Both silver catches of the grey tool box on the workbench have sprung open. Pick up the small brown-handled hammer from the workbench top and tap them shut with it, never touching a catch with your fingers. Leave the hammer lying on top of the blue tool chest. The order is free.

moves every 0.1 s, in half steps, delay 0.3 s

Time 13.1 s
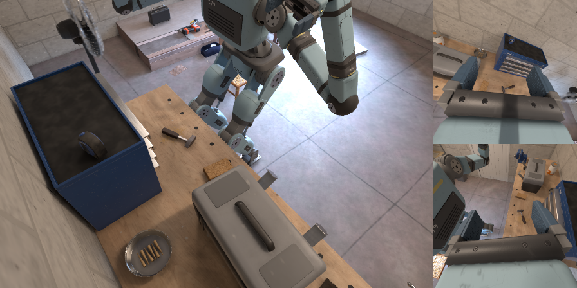C552 R440590515570535438441481422094e381654598 L541582419420520444440480578094e615664428

hold
L493512493503496499500
L480532478507490500495
L466556465513484501500
L455574455515480502497
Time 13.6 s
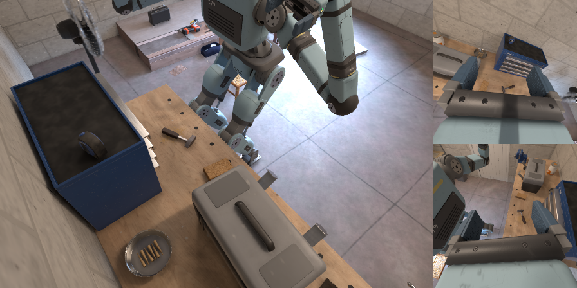C552 R440590515570535438441481422094e381654598 L540583418421521443439479577094e615665428

L449584454518476502500
L448588458520476503497
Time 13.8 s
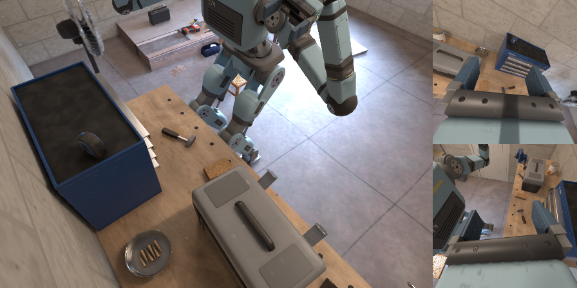C552 R440590515570535438441481422094e381654598 L536589414424523439435475572089e615668429

L447590465521474501500
L446592469521472501496
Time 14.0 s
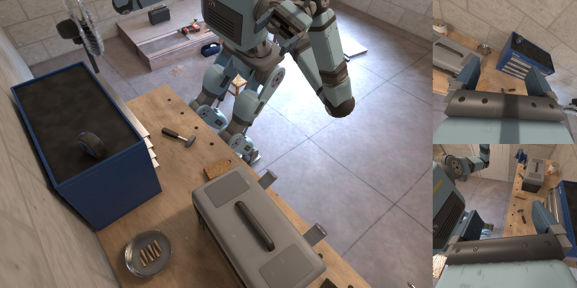C552 R440590515570536438441481422094e381654598 L531598409429527434429470564086e615671431

L446588476522472499500
L449586483525474497497e509456485
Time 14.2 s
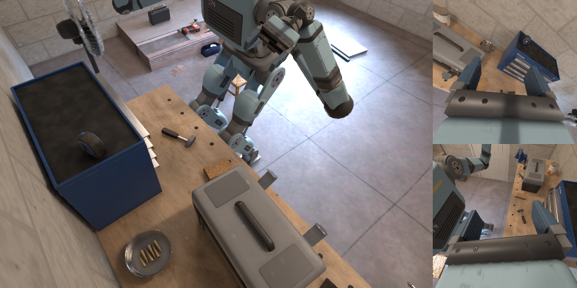C552 R440590515570536438441481422094e381654598 L525608405436532430424465554083e615673432

L451582491528474496500
L453580499528474494497
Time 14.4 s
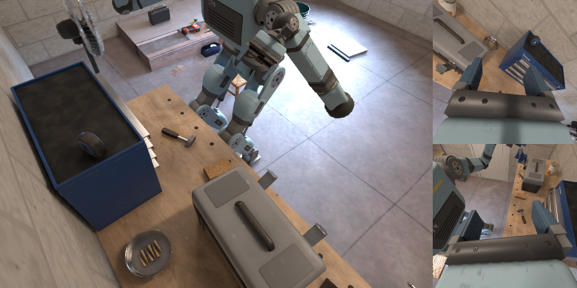C552 R440590515570536438441481422094e381654598 L519618402444538427418461543079e616671432

L456578506526476495500e470458469
L456576510528474496497e439508469
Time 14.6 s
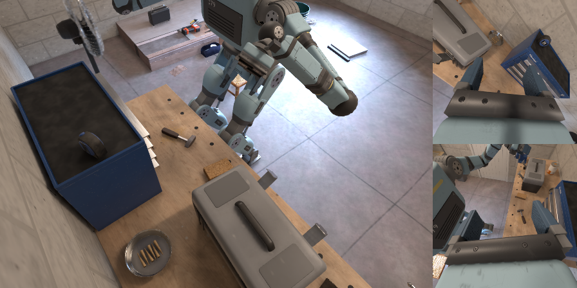C552 R440590515570536438441481422094e381654598 L513628401452546426414458530076e617665429

L456574518526474495500e424528471
L457570523526474492497e424522474
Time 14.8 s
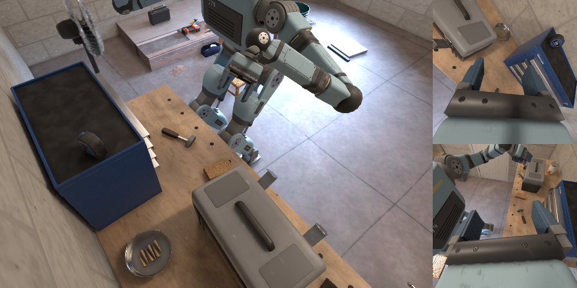C552 R440590515570535438441481422094e381654598 L508636402460554426411458517073e614659426

L462566528524474491500e428514476
L465560534524472491497e428510479
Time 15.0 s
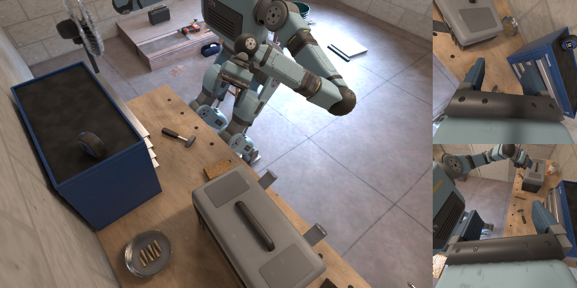C552 R440590515570536438441481422094e381654598 L504644403468562429409458504070e606662423

L466560540522472490500e432508481
L463560545522474490500e438486478
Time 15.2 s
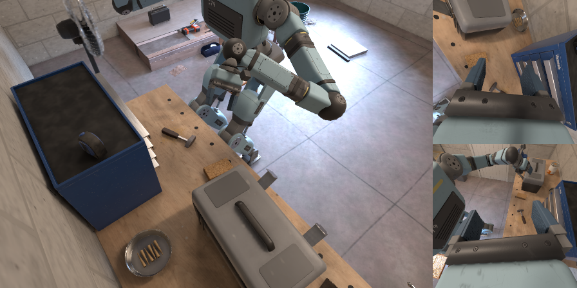C552 R440590515570536438441481422094e381654598 L500652406478570432408461491067e598664420

L461564551522474490497e445450471
L460566553522472490500e443436470
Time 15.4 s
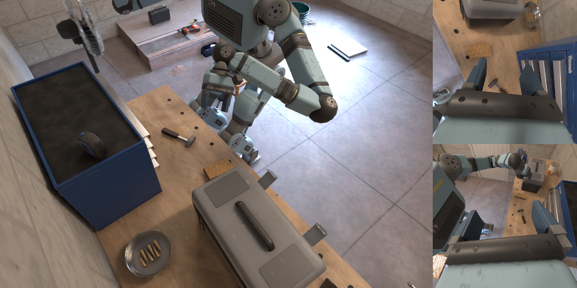C552 R440590515570535438441481422094e381654598 L496658410488576436409466477064e590665418

L460568553521470492497e437446477
L458572552519468493500e427466485
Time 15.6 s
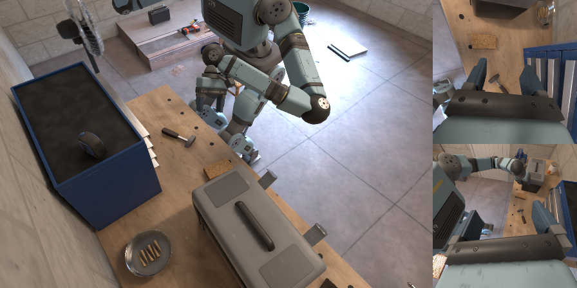C552 R440591515570536438441481422094e381654598 L491665416496581442411471466061e583660415

L456572548516466493500e424482490
L456570541514466492500e424498498
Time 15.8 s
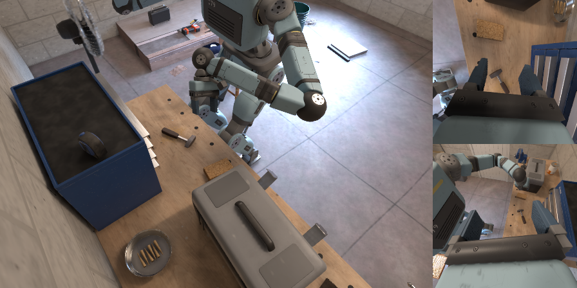C552 R440590515570535438441481422094e381654598 L487673422506585448414477453058e576654412

L456566534511466493495e427512504
L456564525511466493500e434520508
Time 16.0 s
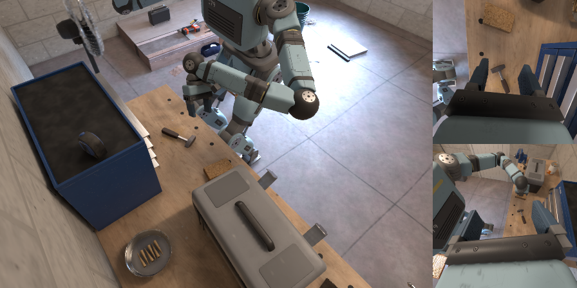C552 R440591515570536438441481422094e381654598 L482681427514588455421483441058e568652411

L456564518513466494497e440518510
L456562510513466494500e444502507
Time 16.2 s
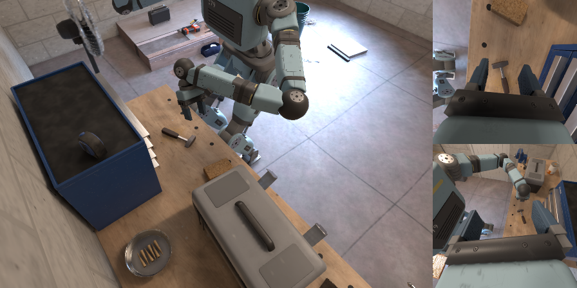C552 R440590515570535438441481422094e381654598 L476690431525589463431489428053e559653412

L462550505510470495500e453488504
L472536499507478497500e463484503
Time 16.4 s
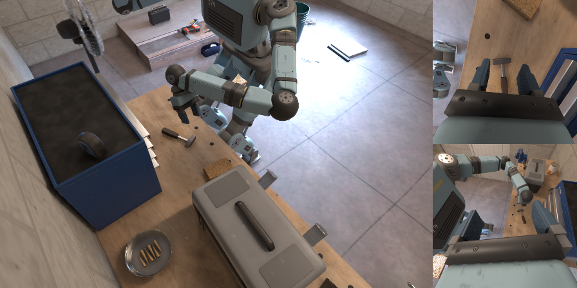C552 R440590515570535438441481422094e381654598 L472695433530590469439493421050e552655413

L482522498504488500500e480490502
Le493494500
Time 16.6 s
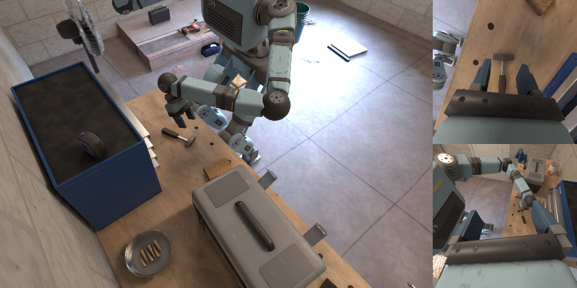C552 R440591515570536438441481422094e381654598 L468701433536590477448498414050e547654413

L500500500500500500500
hold
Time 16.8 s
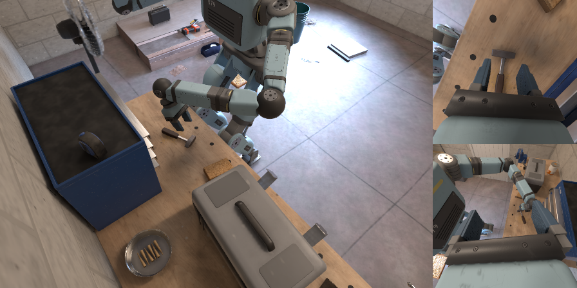C552 R440590515570535438441481422094e381654598 L466704433537591480453500412050e544653414

L500500500
L498514499
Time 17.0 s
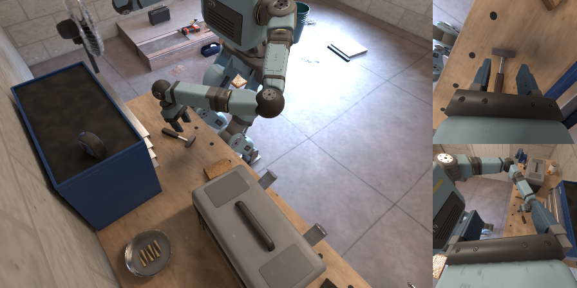C552 R440590515570535438441481422094e381654598 L466704433537591480453500412050e544652414

L497538501
L494560501
L494574501
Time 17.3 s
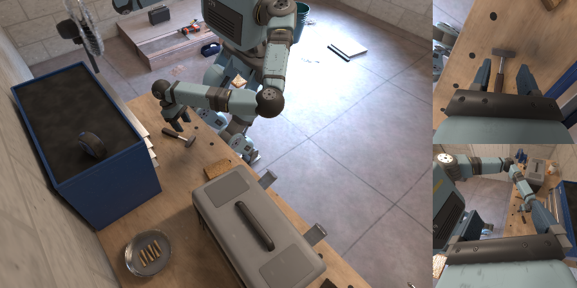C552 R440590515570535438441481422094e381654598 L466704433537591480453500412050e544653414

L497572501
L500558500
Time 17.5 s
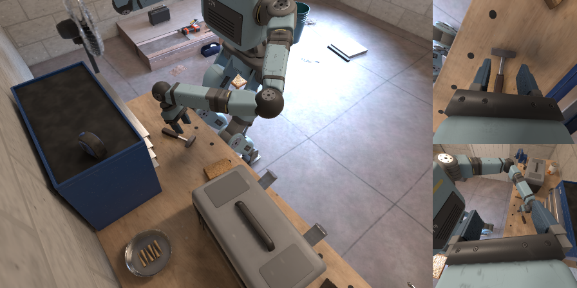C552 R440590515570535438441481422094e381654598 L465710433537591480453500412050e543656415

L500542500
L499530502
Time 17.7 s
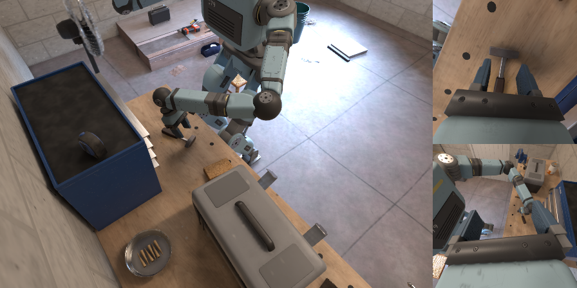C552 R440590515570535438441481422094e381654598 L465718433538590480453500412050e542659416

L500518500
hold
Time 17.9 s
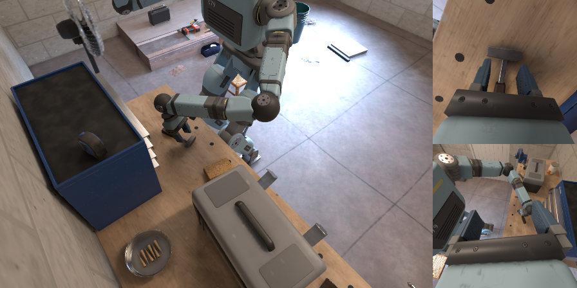C552 R440590515570535438441481422094e381654598 L465724433538591480453500412050e542661417

L501502498
L500500500500500500460
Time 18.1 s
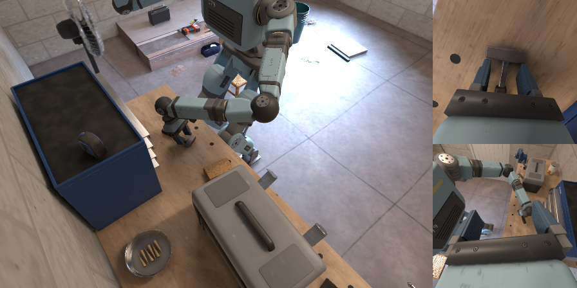C552 R440590515570535438441481422094e381654598 L465726433537591480453500412050e541662417

L500500500500500500460
L500500500500502500460
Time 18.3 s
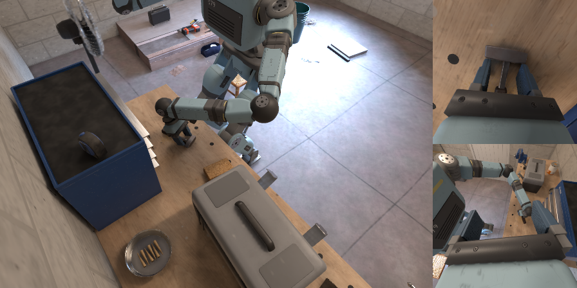C552 R440590515570535438441481422094e381654598 L465727433537591480453500412050e541662417

L502500501500502500460
L500500500500500500500
